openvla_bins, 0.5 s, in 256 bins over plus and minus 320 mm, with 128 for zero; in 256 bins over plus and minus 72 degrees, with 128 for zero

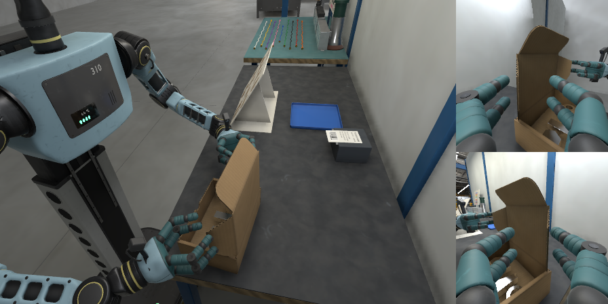R -58 173 546, 84 -45 31, 52 49 -70, 49, tips 18 -32 131, 19 34 130, -19 40 131, -19 -31 131. L 36 12 742, 31 47 -83, -95 25 -21, 55, tips 18 32 131, 19 -39 130, -19 -42 131, -19 31 131. Base. Camera 1435, -6 -79 -62

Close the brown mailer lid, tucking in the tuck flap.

133 139 115 110 85 109 96 128 128 128 128 128 128 128 126 128 128 127 128 143 122 135 151 164 155 95 128 128 128 128 130 128 128 130 128 128 128 128 128 128 128
